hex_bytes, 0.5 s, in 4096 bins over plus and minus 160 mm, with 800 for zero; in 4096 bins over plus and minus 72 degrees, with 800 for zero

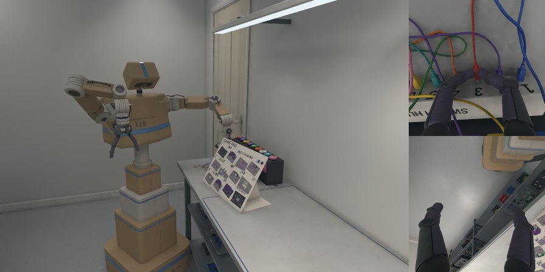R -404 429 1338, 0 100 0, 68 0 73, 126, tips 0 -74 146, 0 74 147. L 155 668 1829, 0 100 0, -24 0 97, 3, tips 0 10 144, 0 -10 145. Base. Camera 699, 0 25 97, 100 0 0

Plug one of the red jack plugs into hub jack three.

8037F880180080080000080080080080080080076C8047F77FD7F8802FFF8007ED7ED80080080D800800800
